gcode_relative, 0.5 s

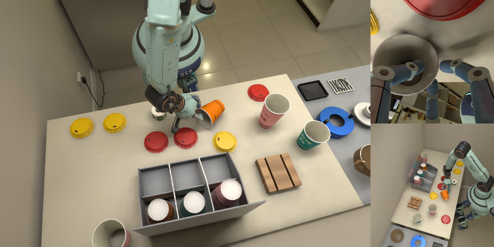R 271 -109 49, 1 56 -83, -100 0 -1, 25, tips 0 -21 146, 18 11 147, -18 10 147. Base. Camera 637 -426 823, -39 28 -88, 58 82 0

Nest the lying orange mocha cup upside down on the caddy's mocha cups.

G91 G1 X18.5 Y-3.2 Z36.9 A-11.1 B-8.5 C1.8 S82.0
M100 (thumb) 0.0 -28.0 0.3
M100 (index) 24.9 13.5 0.0
M100 (middle) -24.7 13.8 -0.1
